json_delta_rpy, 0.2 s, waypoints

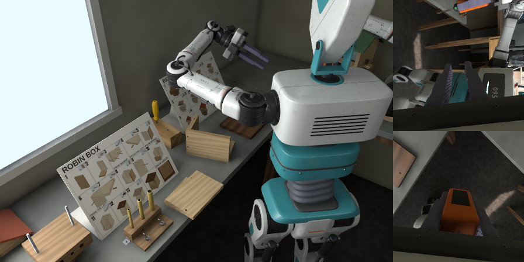R 438 -203 336, 0 0 -100, -23 -97 0, 42. L 415 94 406, -40 -81 -43, -22 -37 90, 27. Base. Camera -776 497 985, 79 -8 -61, -10 -99 -1

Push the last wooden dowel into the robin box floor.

{"right": {"position": {"x": -0.2, "y": 0.2, "z": 0.9}, "grip": 0.25}, "left": {"position": {"x": 42.1, "y": 0.1, "z": -48.6}, "rotation": {"roll": 12.1, "pitch": -6.9, "yaw": -3.7}}, "base": {"forward": 0.0, "left": -0.1, "turn_left": 0.0}}
